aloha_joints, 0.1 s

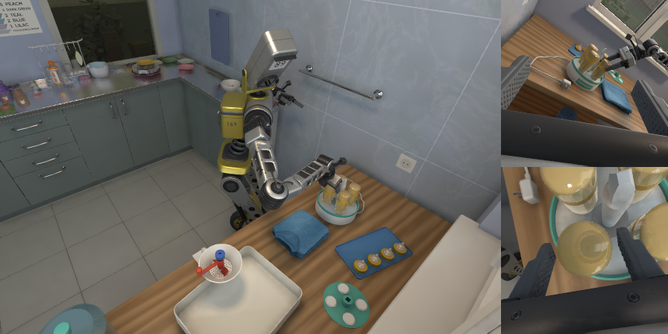R joints 37 72 -49 126 -112 60 6, 403 -223 159, 36 34 -87, 69 -72 0, 67. L joints -20 11 66 131 -60 97 -27, 251 307 305, 62 -78 -7, -70 -60 40, 110. Torso joints 393. Base. Camera 74 -1165 988, -4 78 -62, 100 7 3
[-0.344, 0.196, 1.145, 2.293, -1.048, 1.691, -0.480, 1.00, 0.641, 1.251, -0.863, 2.207, -1.946, 1.049, 0.112, 0.61, 0.393, 0.000, 0.000, 0.000]

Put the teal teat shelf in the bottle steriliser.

[-0.344, 0.195, 1.145, 2.293, -1.048, 1.691, -0.480, 1.00, 0.694, 1.271, -0.821, 2.234, -1.876, 1.110, 0.124, 0.61, 0.393, 0.000, 0.000, 0.000]
